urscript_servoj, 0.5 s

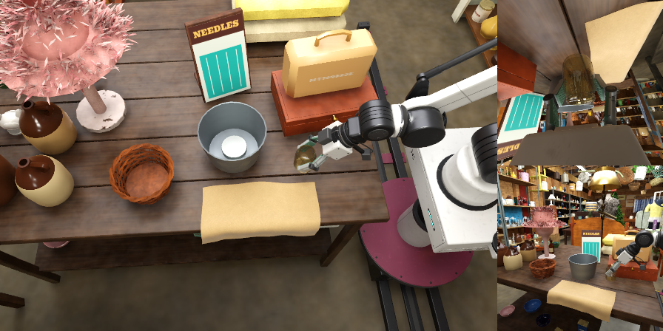R joints 5 0 138 -1 54 2, 546 -49 102, 58 -7 -81, 12 99 0, 52. Torso joints 149. Camera 720 436 1041, -2 -45 -89, -100 6 -1
servoj([0.0866, -0.0032, 2.4110, -0.0203, 0.9490, 0.0353])
rq_move(151)
set_torso([0.149])

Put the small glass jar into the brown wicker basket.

servoj([-0.0306, 0.1888, 2.2896, -0.0889, 0.9516, 0.1526])
rq_move(182)
